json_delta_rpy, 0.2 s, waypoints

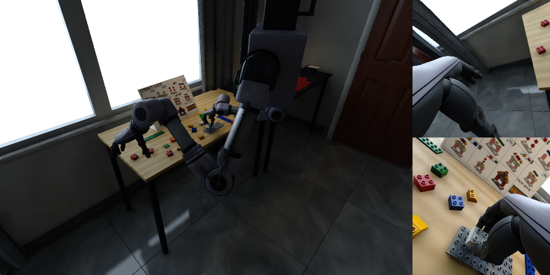R 352 -332 52, 0 -1 -100, 89 -46 1, 25, tips 15 29 124, 22 69 125, 5 69 125, -12 42 56, -28 40 52. L 460 340 288, 0 0 -100, -100 0 0, 96, tips 15 12 123, 26 -105 124, 5 -106 125, -16 -106 122, -40 -102 103. Base. Camera 4 895 789, 24 -80 -55, -96 -28 -1

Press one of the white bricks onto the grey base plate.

{"right": {"position": {"x": -1.5, "y": 0.9, "z": -2.7}, "rotation": {"roll": 0.6, "pitch": 0.5, "yaw": 0.2}, "grip": 0.11, "thumb": {"thumb_x": 7.0, "thumb_y": 42.0, "thumb_z": -22.0}, "index": {"index_x": -2.0, "index_y": -25.0, "index_z": -9.0}, "middle": {"middle_x": 0.0, "middle_y": -21.8, "middle_z": -9.9}, "ring": {"ring_x": 0.1, "ring_y": 0.0, "ring_z": -0.1}, "little": {"little_x": 0.2, "little_y": 0.1, "little_z": -0.1}}, "left": {"position": {"x": 0.1, "y": 0.0, "z": 0.0}}}
